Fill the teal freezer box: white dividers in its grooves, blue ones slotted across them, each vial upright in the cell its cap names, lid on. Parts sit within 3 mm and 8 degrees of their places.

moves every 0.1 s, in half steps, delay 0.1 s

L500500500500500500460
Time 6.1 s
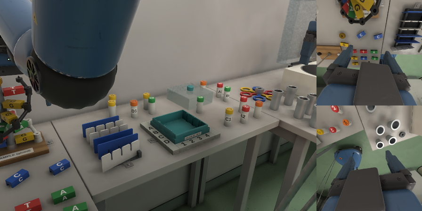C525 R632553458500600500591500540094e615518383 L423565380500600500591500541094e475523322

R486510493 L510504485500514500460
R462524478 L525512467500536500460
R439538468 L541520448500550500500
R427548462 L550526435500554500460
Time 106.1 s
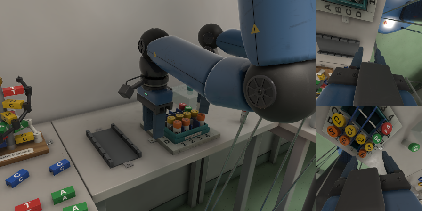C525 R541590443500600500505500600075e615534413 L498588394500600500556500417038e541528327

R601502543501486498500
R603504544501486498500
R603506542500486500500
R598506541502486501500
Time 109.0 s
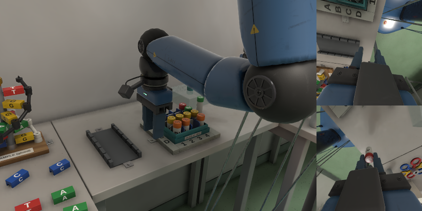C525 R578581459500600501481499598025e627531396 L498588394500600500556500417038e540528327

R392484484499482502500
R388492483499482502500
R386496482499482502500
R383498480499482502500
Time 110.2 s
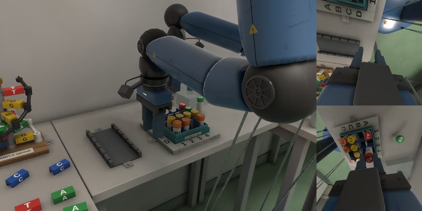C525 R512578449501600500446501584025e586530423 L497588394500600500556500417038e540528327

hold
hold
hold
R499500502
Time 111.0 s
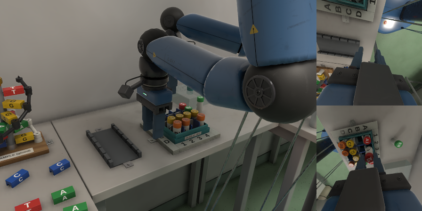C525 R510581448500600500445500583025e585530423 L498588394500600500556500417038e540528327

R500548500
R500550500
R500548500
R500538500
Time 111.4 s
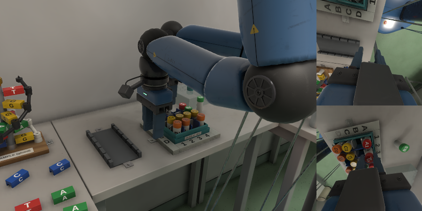C525 R510591448500600500445500583025e586530423 L498588394500600500556500417038e540528327

R500526500
R500512500
hold
hold
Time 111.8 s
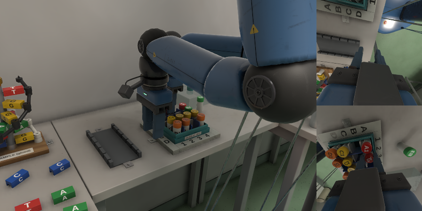C525 R509597448500600500445500583025e585529423 L498588394500600500556500417038e540528327

R501500498500500500513
hold
hold
hold
hold
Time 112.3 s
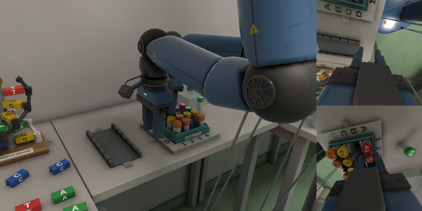C525 R510597448500600500445500583038e585530423 L498588394500600500556500417038e540528327

hold
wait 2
R498484503500500500537
R493468510
R477466537500510500500
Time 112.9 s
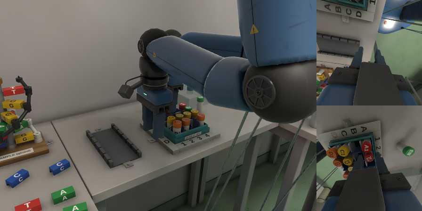C525 R509595449500600500445500583038e585530423 L498588394500600500556500417038e540528327

R456474567498520499500
R444486585498524499500
R441498588500524500500
R449506577502522501500
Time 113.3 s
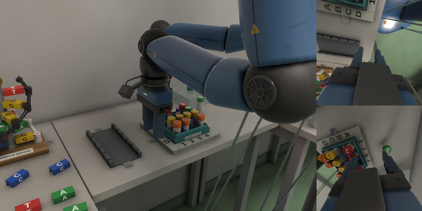C525 R500591463500600499457501590075e574524430 L498588394500600500556500417038e540528327

R463510557502518501500
R480512532500512500500
R492510512
R499506502
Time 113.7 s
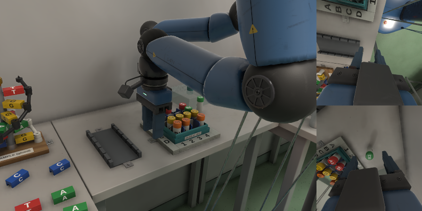C525 R492593474500600499468501595075e562515440 L498588394500600500556500417038e540528327

R501504498
R500502500
hold
hold
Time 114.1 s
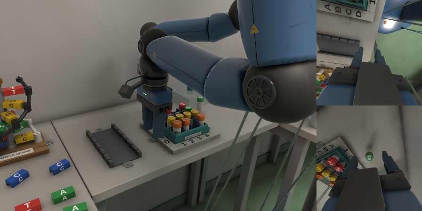C525 R493594474500600499468501595075e562514440 L498588394500600500556500417038e540528327

hold
R501514498500500500460
R504528498500500500460
R501524498500500500460
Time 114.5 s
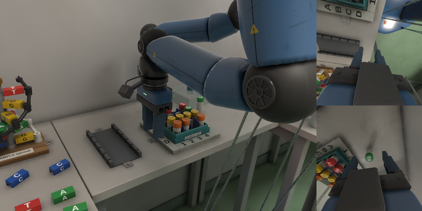C525 R493596474500600499468501595075e561514440 L498588394500600500556500417038e540528327

R500512500
R500504500502500501460
R501502498501500498460
R501500498500500500460
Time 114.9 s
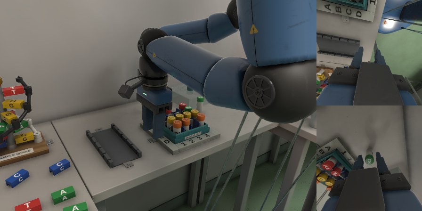C525 R493599474500600500468500595035e560513440 L498588394500600500556500417038e540528327

hold
hold
hold
R501464498
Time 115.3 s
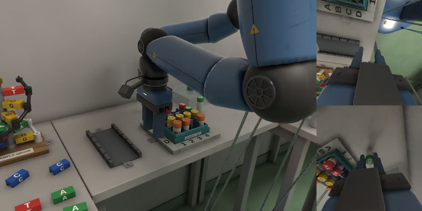C525 R493599474500600500468500595025e560513440 L498588394500600500556500417038e540528327

R505426496501502498500
R513404485500512500500
R528404470500526500500
R548430448500534500500
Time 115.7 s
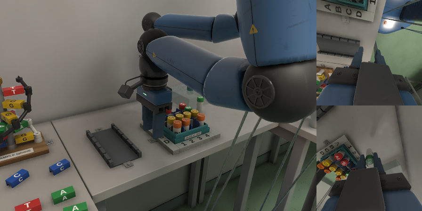C525 R495583472499600500474499597025e566518437 L498588394500600500556500417038e540528327

R566460429498538499500
R578484418498538499500
R580498416498538499500
R570508427498534499500
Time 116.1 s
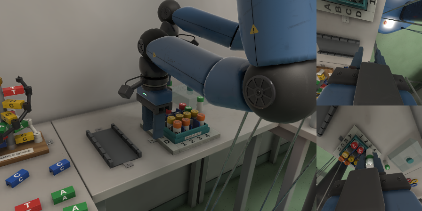C525 R509575456499600501502499600025e581527428 L498588394500600500556500417038e540528327

R554512443498528499500
R531514466498518499500
R511514488500508500500
R501510498
